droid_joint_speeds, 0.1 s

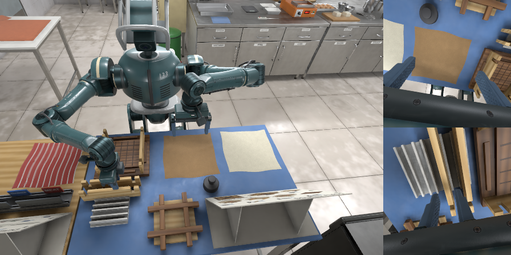R joints 86 31 -77 88 -95 101 -34, 509 -145 125, 0 -1 -100, -100 1 0, 28. L joints 121 38 -94 100 -63 101 -116, 415 147 283, 0 0 -100, 0 -100 0, 110. Torso joints 321. Base. Camera 940 62 862, -68 12 -72, 12 99 4

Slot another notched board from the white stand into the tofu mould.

[0.00, 0.00, 0.00, 0.01, 0.00, 0.00, 0.01, 0.75, 0.01, 0.01, 0.00, 0.02, 0.00, 0.00, 0.01, 0.00, 0.000, -0.001, 0.005, 0.01]
